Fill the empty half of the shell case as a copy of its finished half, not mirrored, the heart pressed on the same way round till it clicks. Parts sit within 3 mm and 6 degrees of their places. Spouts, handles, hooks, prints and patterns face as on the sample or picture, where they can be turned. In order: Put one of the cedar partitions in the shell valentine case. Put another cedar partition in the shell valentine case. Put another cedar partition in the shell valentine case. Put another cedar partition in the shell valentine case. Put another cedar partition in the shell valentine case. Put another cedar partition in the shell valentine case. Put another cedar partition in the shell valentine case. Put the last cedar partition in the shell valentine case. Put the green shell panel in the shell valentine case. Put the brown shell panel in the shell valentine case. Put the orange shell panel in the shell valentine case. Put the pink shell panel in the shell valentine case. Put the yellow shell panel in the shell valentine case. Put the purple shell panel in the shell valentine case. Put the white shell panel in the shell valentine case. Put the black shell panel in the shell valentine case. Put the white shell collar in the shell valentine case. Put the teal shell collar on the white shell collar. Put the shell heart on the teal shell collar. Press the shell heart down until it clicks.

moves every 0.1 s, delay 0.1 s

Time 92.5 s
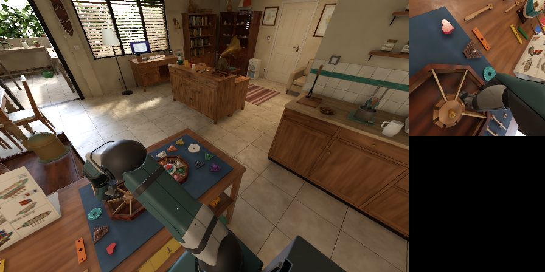C538 R383672358532583546426552458000t551546618i520545619m505540564e449562312

R464502515492547511500
R462502516492547512500
R460502517491546513500
R458501518491547514500
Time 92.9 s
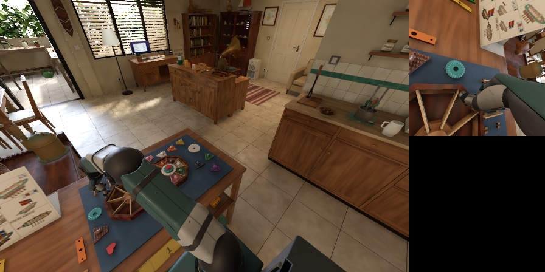C538 R369674363538592511408537511000t551545618i520545619m505540564e444572317

R458500519490546514500
R459500520490544514500
R461500520490540513500
R470500516492530510500
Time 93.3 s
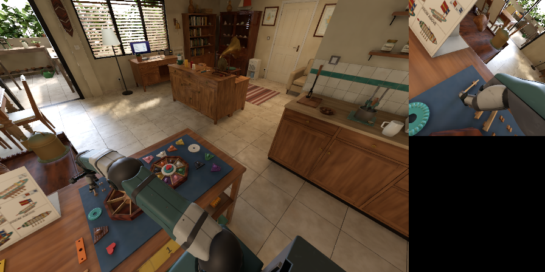C538 R353674369520596482422527556000t551545618i520545619m505540564e439587321

R480501511495520507500
R490506505497510504500
R496510502499504502500
R499511500
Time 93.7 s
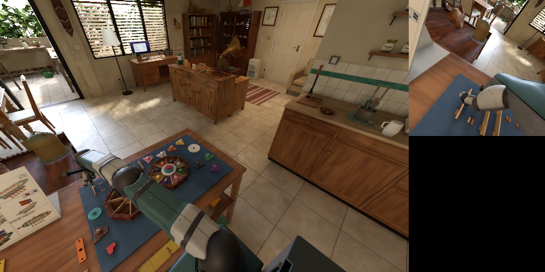C538 R343675374502595469441526576000t551545618i520545619m505540564e436600324

R500507500
R500503500
hold
hold
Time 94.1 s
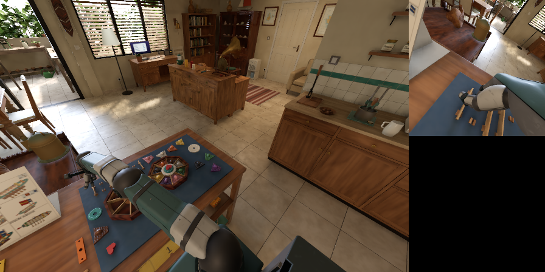C538 R343678374501595469441526577000t551545618i520545619m505540564e436601324

hold
R500504501t500498500
R500508501
R501514501
R501517501500501500500
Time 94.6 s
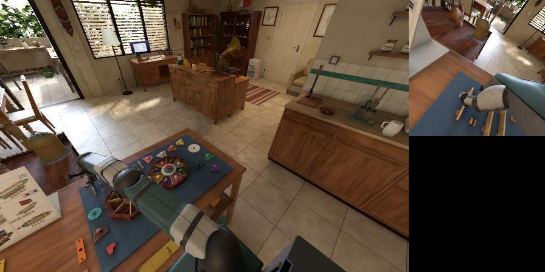C538 R343680374501595469441526577000t551544618i520545619m505540564e435603324

R500519501t500501499
R500519501
R500515501
R500511500t500501499
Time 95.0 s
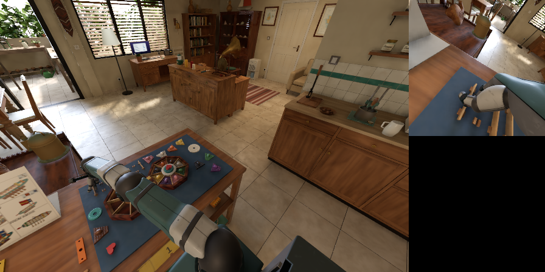C538 R343686374501595469442526577000t551544617i520545619m505540564e435608324

R499506500t500502499
R499505498
R498502497
R497500497500499500500
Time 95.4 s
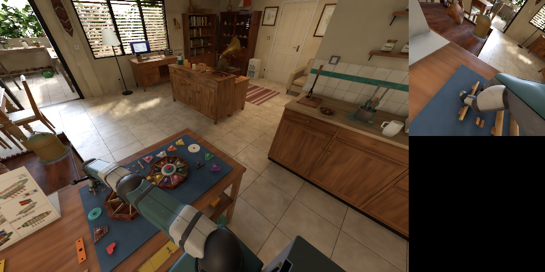C538 R343690374501595469441526577000t551546616i520545619m505540564e435611324

hold
hold
hold
R499500499t495503500
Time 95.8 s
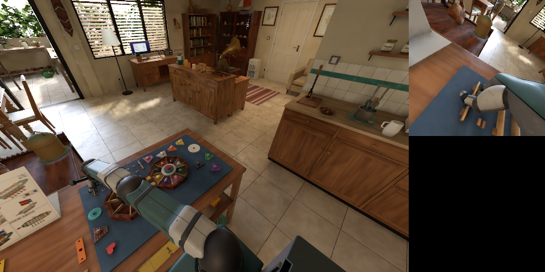C538 R342690373502595469441526576000t551546616i520545619m505540564e434612324

Ri500501501
hold
Rt495502500
hold
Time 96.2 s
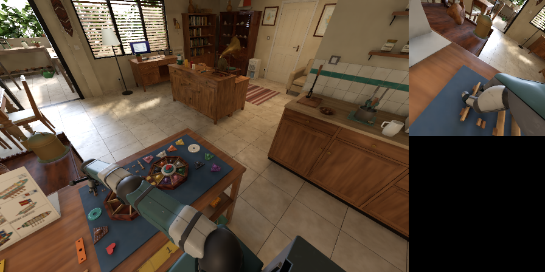C538 R342690373501595469441526576000t546549616i520545619m505540564e434612324

Rt496502500
Rt496502500
Rt496502500
Rt496501500
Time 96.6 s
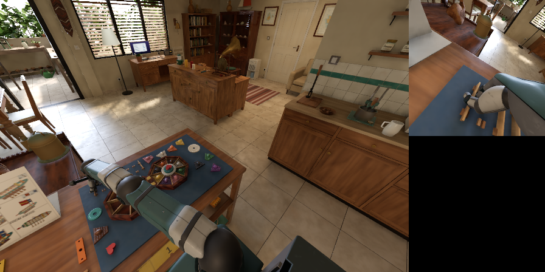C538 R342690373501595469441526576000t541551616i520545620m505540564e434612324

Rt496501500
hold
Rt497502500
R500500500t497503499
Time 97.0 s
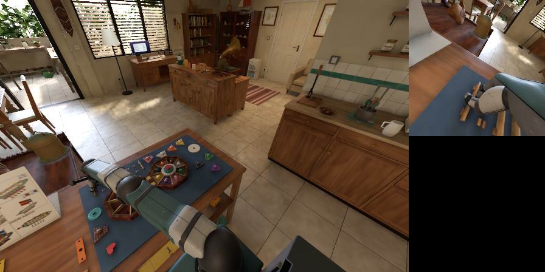C538 R342690373502595469441526576000t539551616i520545620m505540564e434612324

R500499500t497505499
Rt497505498
R499497500
R499496500
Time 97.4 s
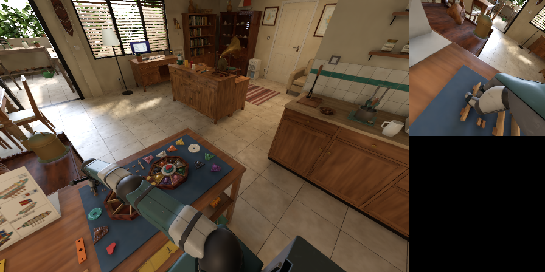C538 R342690373502595469441526576000t539553616i520546620m505540564e434612324

R499494500
R500493499
R500489499
R500486499
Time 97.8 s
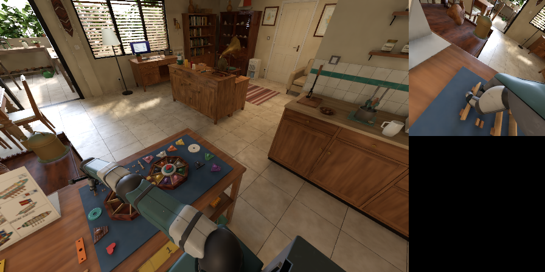C538 R342688373502595469441526576000t539555615i520547621m505540564e435610324

R500486500t496498502
R500488500t496497502
R500493500
hold
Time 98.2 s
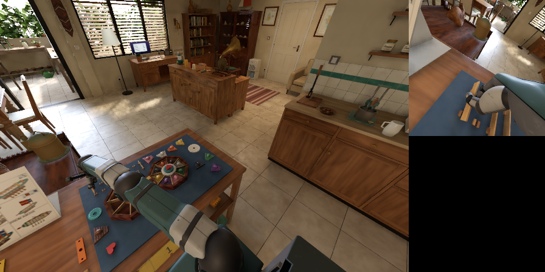C538 R342682373501595469441526576000t538554616i520546621m505540564e435606324

Rt497498501
hold
hold
R500496500
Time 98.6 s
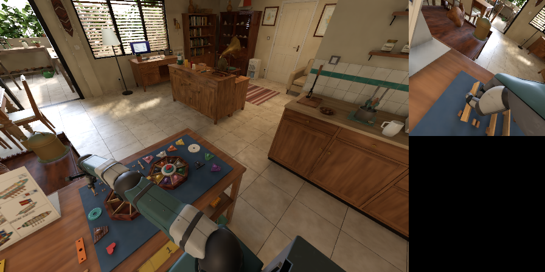C538 R342682373501595469441526576000t538553615i520546620m505540564e435606324

R501491500
R504481499
R509473498500499500500
R523473495501497499500
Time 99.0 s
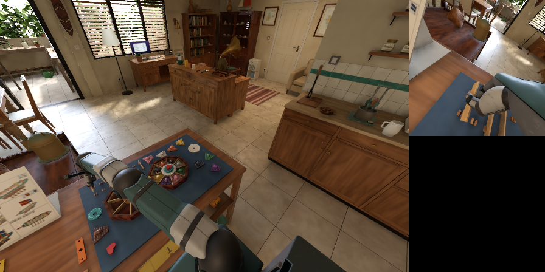C538 R343677373501595469441525576000t538553615i520546620m505540564e435602323

R540481491502494497500
R556490488503492496500
R566496486503491495500
R570500485503491495500
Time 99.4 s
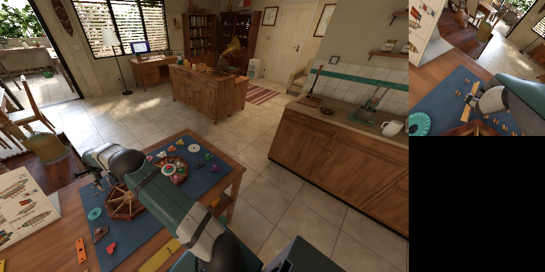C538 R357670370506596473436525573000t538552615i520546620m505540564e443578321

R571501484503491494500
R571501484503492494500
R571501485502492494500
R569501486502492494500
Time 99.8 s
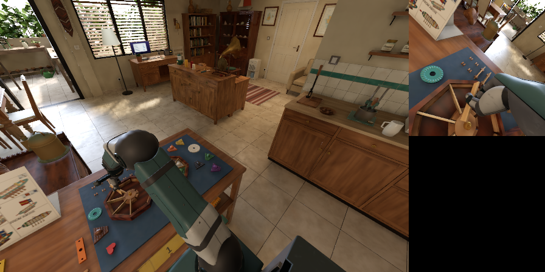C538 R389670362516597479429526565000t538552615i520546620m505540564e456558316

R564501486502493494500
R551501489501495496500
R536503493501497497500
R519508498500498498500
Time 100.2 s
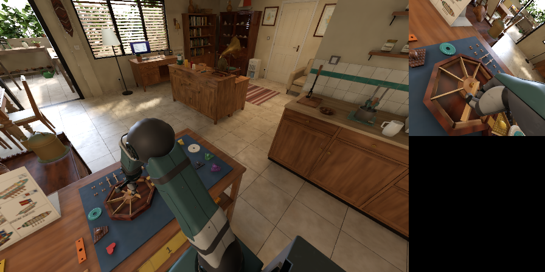C538 R413670357523596484425528560000t538552615i520546620m505540564e468547312

R508512500
R502511501
R500508501
R500504501
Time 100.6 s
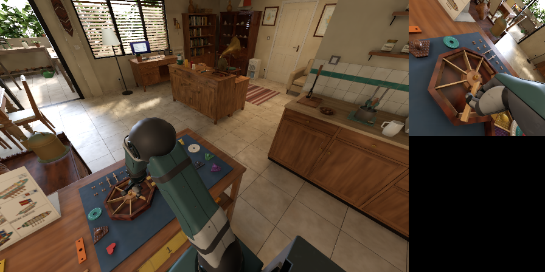C538 R416674357525596484425529559000t538552615i520546620m505540564e469547313

hold
hold
hold
R499505501
R498511502
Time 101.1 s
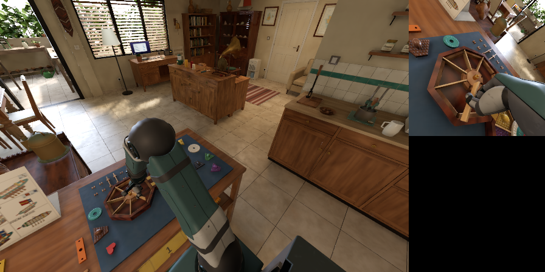C538 R416675357525596484425529559000t538552615i520546620m505540564e468548314

R497514502
R498513502
R500510501
R501506500500501500500
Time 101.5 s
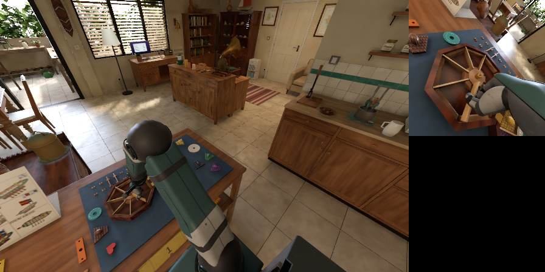C538 R415680358525596484425529559000t538552615i520546620m505540564e466551316

R501504499
R501503499
hold
R502500499
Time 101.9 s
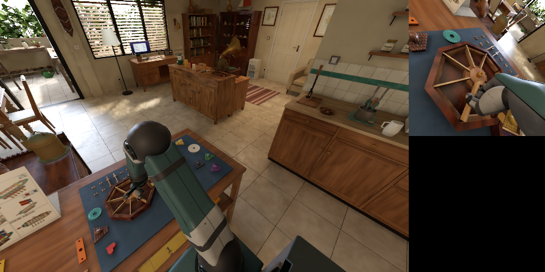C538 R416682357525596484425529560000t538552616i520546620m505540564e465552317

R503500499
R503500499
hold
R500501500
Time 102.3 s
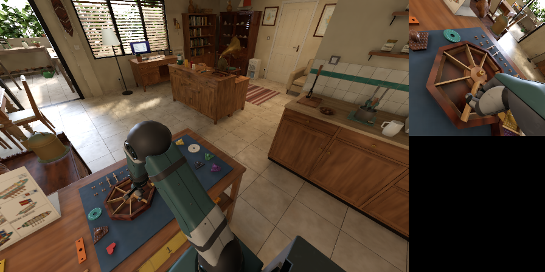C538 R416682357525596484425529560000t537552616i520546620m505540564e465551317

hold
hold
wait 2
R501501500
R501502500500501500500
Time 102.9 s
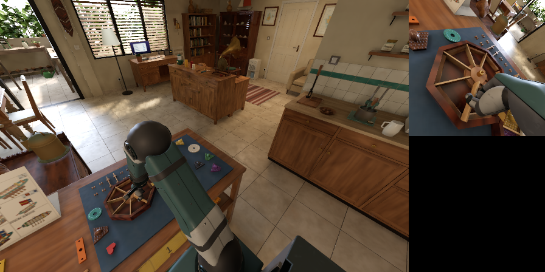C538 R416682357525596484425529560000t537552616i520546620m505540564e465552317

R501504500
R500504500
R500504499
R499504499
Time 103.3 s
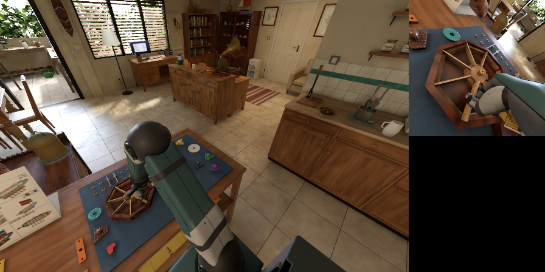C538 R417683357524596484426529560000t537552616i520546620m505540564e465552318

R499504498500499500500
R499505498
R500506499
R500507499
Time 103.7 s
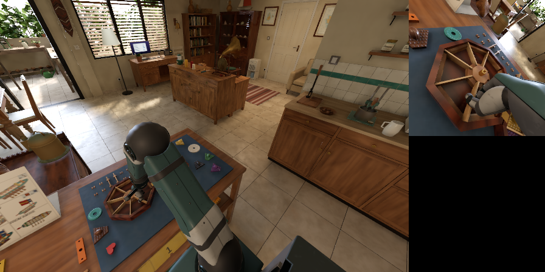C538 R416685357525596484425529560000t537552616i520546620m505540564e464553318

R500505499
hold
hold
hold
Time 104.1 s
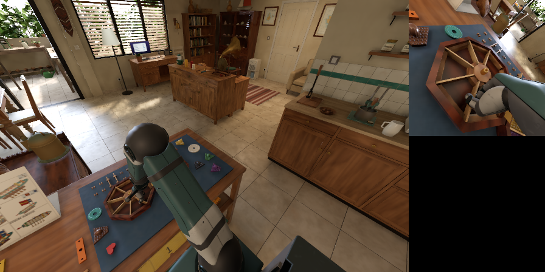C538 R416687357525596484425529560000t537551616i520546620m505540564e463554319

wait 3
Rt513479505i501498498
Rt518465505
Rt519456502i501497497
Rt518490496i500497498
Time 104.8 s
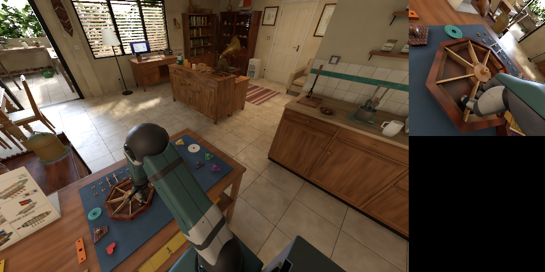C538 R416687357525596484425529560000t547535621i521546619m505540564e463554319

Rt519501492
Rt519505491i499501502
Rt515503491i499503503
Rt501500499i498503503
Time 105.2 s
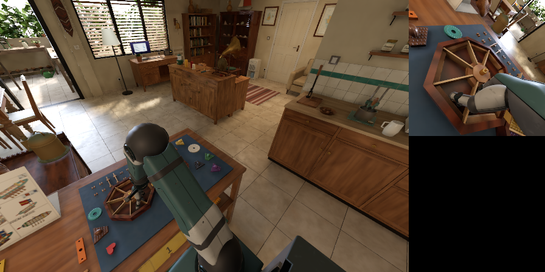C538 R416687357524596484426529560000t565529616i521543618m505540564e463554319

Rt492498504i498504503
R500500500t489497506
Rt492498504i500501500
Rt493498504i502498498
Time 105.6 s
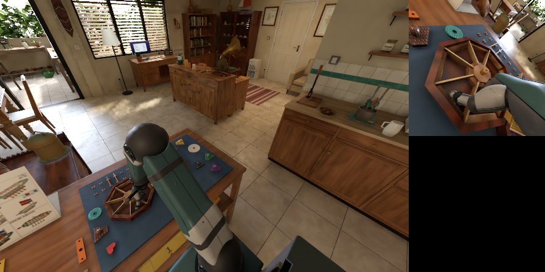C538 R416687356525596484425529560000t566530615i519548622m505540564e463554319

Rt493498504
R501499501t493498503i501498498
R501497501t496498502i500497498
R501495501500501500500t501498500i500496497
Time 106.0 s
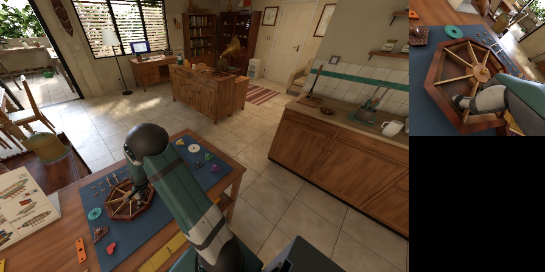C538 R416687357525596484425529560000t559530618i520546620m505540564e463554319

R501494502t505499498i500499499
R501489502t506500498i500501501
R500484501t505500498
R500484500
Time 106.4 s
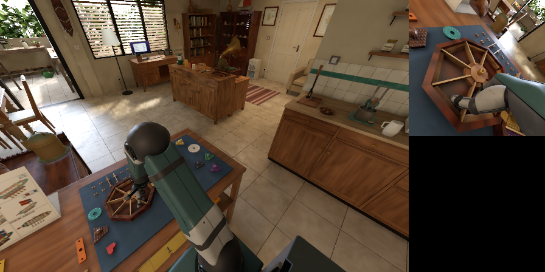C538 R417684357524596483426529560000t560528618i520544618m505540564e464553318

R500487499
R500492500
hold
hold
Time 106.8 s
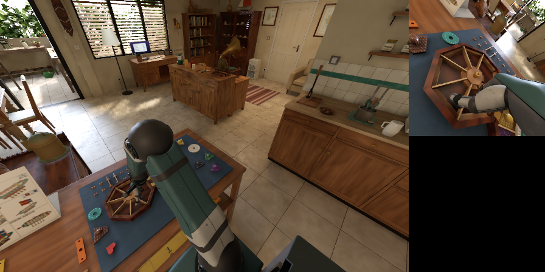C538 R416679357524596483426529560000t563528617i520545620m505540564e467550315

hold
Rt488515502
Rt488517501
hold
hold
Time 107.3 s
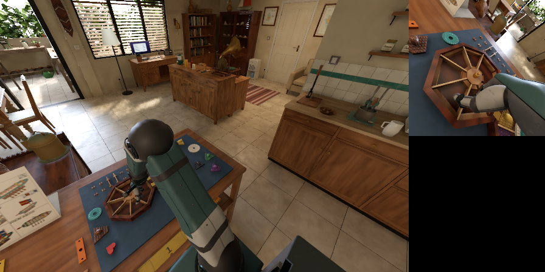C538 R416679357524596483426529560000t555538619i520545620m505540564e467550316

hold
hold
hold
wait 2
R497497502
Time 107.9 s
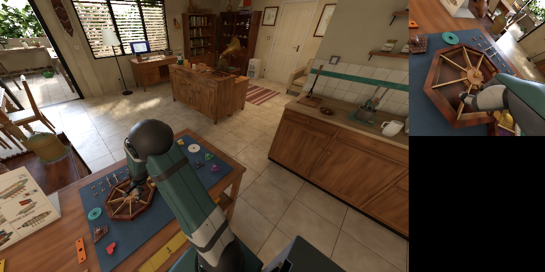C538 R416679357524596483426529560000t551545618i520545620m505540564e467550316

R491494506500501500500
R477490516499504501500
R464488526498507501500
R452490535497509501500
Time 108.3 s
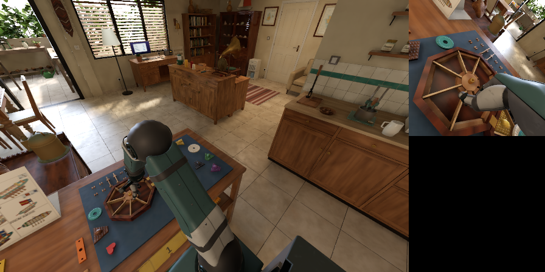C538 R410676362523596481428530563000t551545618i520545620m505540564e466551316

R445495539497510502500
R442498542497510502500
R442499542497510502500
R444499540497510502500
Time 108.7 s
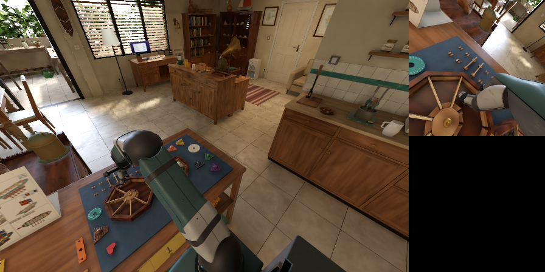C538 R388673378518595473436532570000t551545618i520545620m505540564e456563324

R447500537497510502500
R457500530498508502500
R468501523499506502500
R482505513
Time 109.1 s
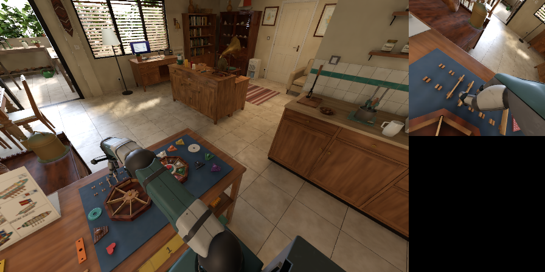C538 R369673391513594467445534576000t551545618i520545620m505540564e446588332

R492510505
R498510501
R499508501
hold
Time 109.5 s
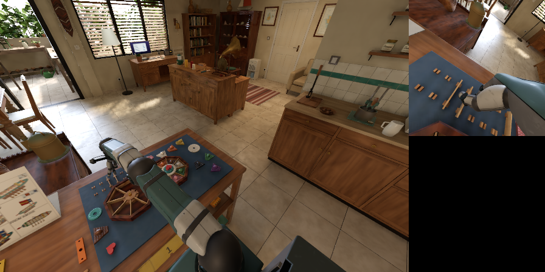C538 R365677394512594467446534577000t551545618i520545620m505540564e443600334

R500502500500501500500
hold
hold
R501502501t500499500
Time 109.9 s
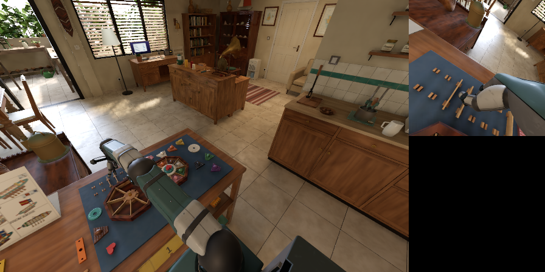C538 R365677394511594467446534577000t551545618i520545620m505540564e443600334

R501506501
R501512501500501500500
R501517501
R501519501
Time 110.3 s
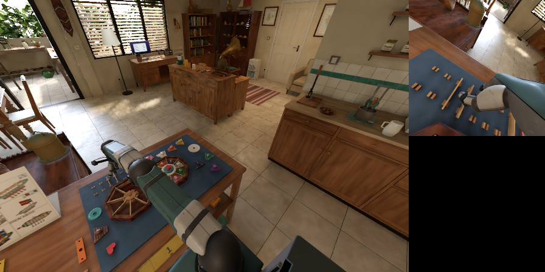C538 R365681394511594467447534578000t551544618i520545620m505540564e443601334

R501518500t500501500
R500515500
R500512499
R499507499t500499500
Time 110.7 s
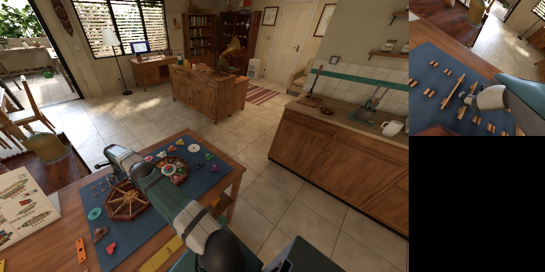C538 R366688394511594467447534578000t551545618i520545620m505540564e443606335

R499504498
R498502498
R497501498t500501500
R498500498
